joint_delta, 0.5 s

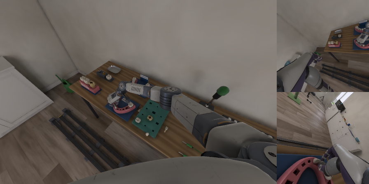R joints 61 2 -86 44 104 -48 -80, 591 92 71, 16 5 -99, -21 98 1, 1, tips 16 36 124, 16 59 125, 7 45 62, -10 43 56, -22 42 51. L joints -26 76 69 123 87 -97 20, 372 457 498, 0 0 -100, -100 0 0, 96, tips 15 12 123, 21 -106 124, 4 -106 125, -13 -107 122, -28 -104 102. Torso joints 797. Base. Head -11 50. Camera 126 -15 744, 64 -12 -76, -19 -98 0

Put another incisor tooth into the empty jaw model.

R496496502491500501493499t500504499i501496499m500499500r500500500l500500500 B500500500 E501500
